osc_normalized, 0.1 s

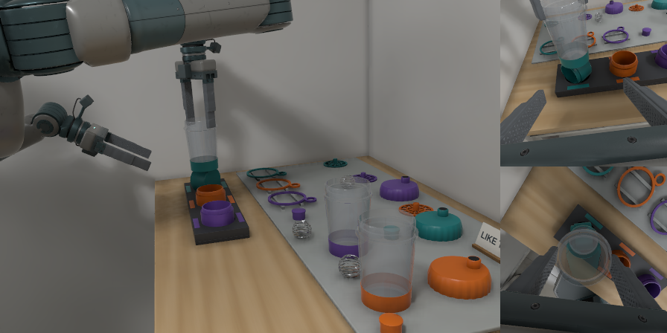R 623 -231 214, -1 0 -100, -50 -87 0, 84. L 528 -104 132, 43 -75 -50, -87 -50 0, 128. Base. Camera -547 -785 427, 91 32 -26, 32 -95 -7

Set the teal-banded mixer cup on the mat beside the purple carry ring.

[0.003, -0.002, -0.003, -0.001, -0.001, 0.354, -0.17, 0.000, 0.000, 0.000, 0.000, 0.000, 0.000, -1.00, 0.000, 0.000, 0.000]
